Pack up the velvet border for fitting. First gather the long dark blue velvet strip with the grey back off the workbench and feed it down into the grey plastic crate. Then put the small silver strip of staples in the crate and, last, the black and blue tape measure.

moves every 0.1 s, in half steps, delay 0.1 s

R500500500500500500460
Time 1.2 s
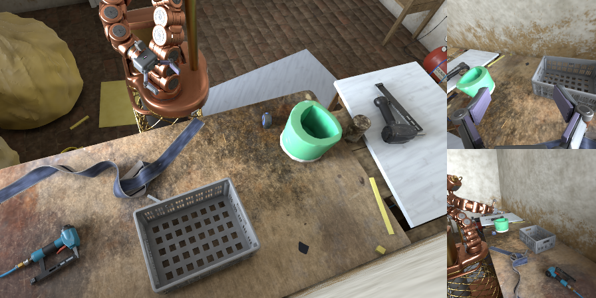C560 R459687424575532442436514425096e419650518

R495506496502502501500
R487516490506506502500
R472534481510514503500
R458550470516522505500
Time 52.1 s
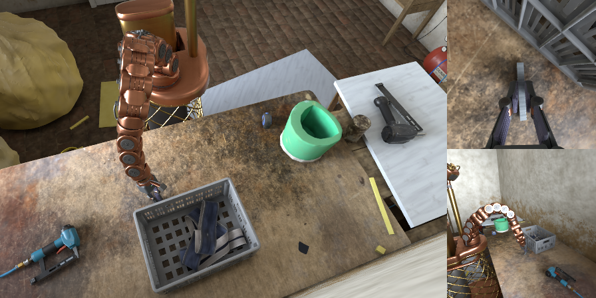C560 R439803362527592471455485412010e432690401

R495464506500502500500
R494432505501508498500
R494408501503514500500e527428536
R498394496504518498500e538424545
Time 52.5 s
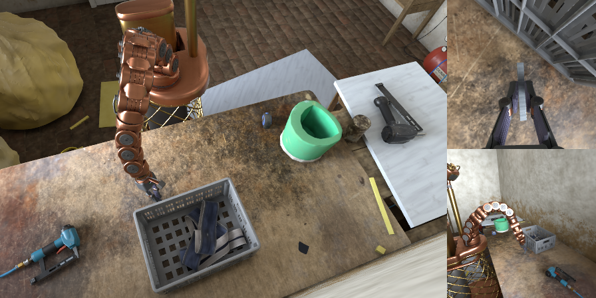C560 R438793362527591470452486414010e435679406

R500392490504520498500e543430546
R505392484505524496500
R507392475505526496500
R513396464505528496500
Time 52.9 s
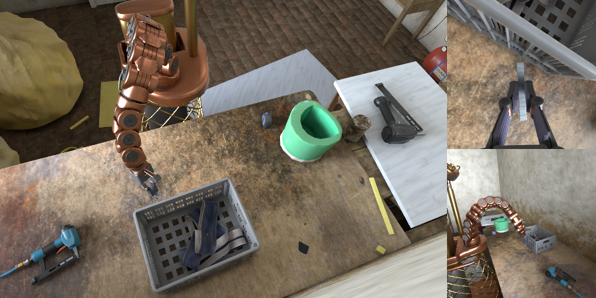C560 R439770360523592469438489422010e444665415

R515400451505530496500
R522418436505530496500
R526438421504530495500
R530462409502530494500
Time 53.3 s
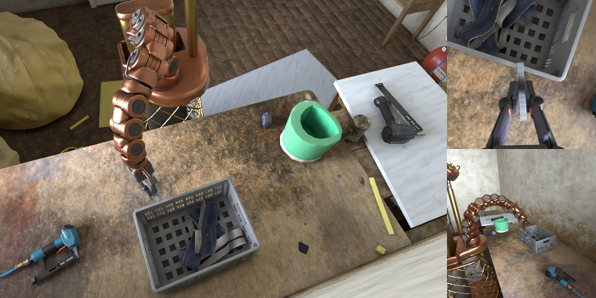C560 R443750349518593469423493437010e447660416

R527482400499528494500
R526506404499524494500e462528432
R523522414498520493500e467534431
R523544424498520496500e483550437
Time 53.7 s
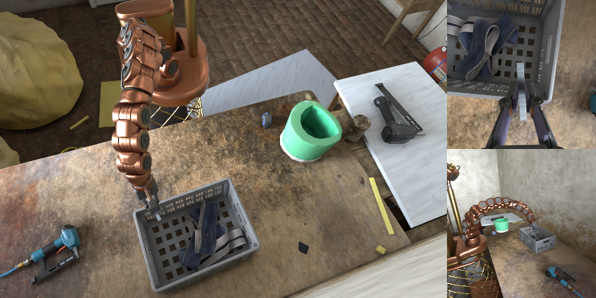C560 R449748329515593467412497452010e440666403

R518564431498520496500e488568437
R518586441498518496500e500572442
R512604459497516498500
R511610473497514500500
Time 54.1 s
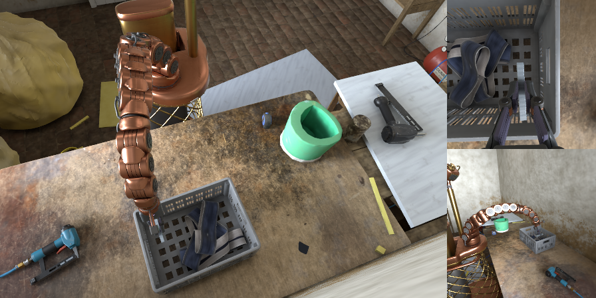C560 R452763316513593466407500464010e438682390

R506610479498512499500e510574467
R506604482498510499500e515566468
R504586485497508500500e516554472
R503570490
